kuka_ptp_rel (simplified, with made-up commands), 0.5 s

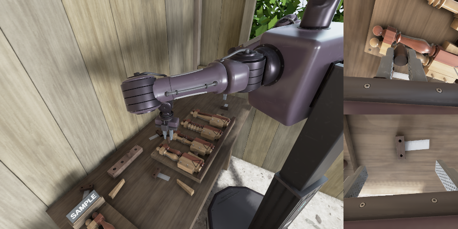R joints 97 25 -128 80 -55 12 -69, 539 -177 931, 0 1 -100, 58 -81 -1, 110. L joints 85 83 -112 116 -66 -12 -104, 344 377 933, 0 1 -100, -69 -72 -1, 21. Torso joints 848. Base. Camera -259 608 1546, 74 -32 -59, -43 -90 -6

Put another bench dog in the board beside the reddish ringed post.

R: PTP_REL {A1 0.05, A2 0.00, A3 0.02, A4 0.08, A5 -0.05, A6 -0.02, A7 0.06}
L: PTP_REL {A1 -2.56, A2 -18.58, A3 -0.32, A4 10.56, A5 -1.95, A6 -7.21, A7 18.52}
L: GRIP(0.3)
